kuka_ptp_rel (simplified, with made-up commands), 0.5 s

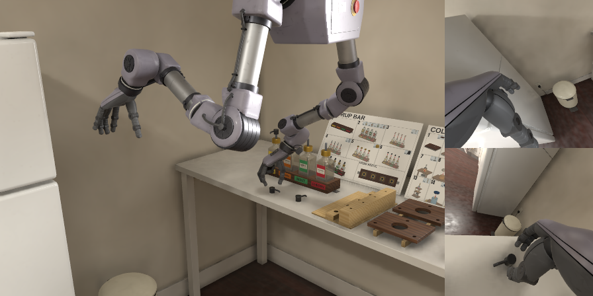R joints -13 16 75 56 -40 -67, 306 -318 47, 0 0 -100, 80 61 0, 44, tips 15 17 124, 23 76 125, 5 76 125, -11 40 66, -27 38 59. L joints -5 21 128 15 -84 13, 430 331 396, 0 0 -100, -100 0 0, 96, tips 15 12 123, 26 -105 124, 5 -106 125, -16 -106 122, -40 -102 103. Torso joints 732. Base. Camera -504 1157 703, 56 -78 -29, -82 -57 -4

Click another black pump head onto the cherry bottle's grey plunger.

R: PTP_REL {A1 4.18, A2 -0.86, A3 -9.26, A4 4.90, A5 1.83, A6 -8.17}
R: GRIP(31.9)
R: SET_thumb({thumb_x -0.2, thumb_y 6.9, thumb_z 0.0})
R: SET_index({index_x -0.1, index_y -7.1, index_z 0.0})
R: SET_middle({middle_x 0.0, middle_y -6.2, middle_z 0.1})
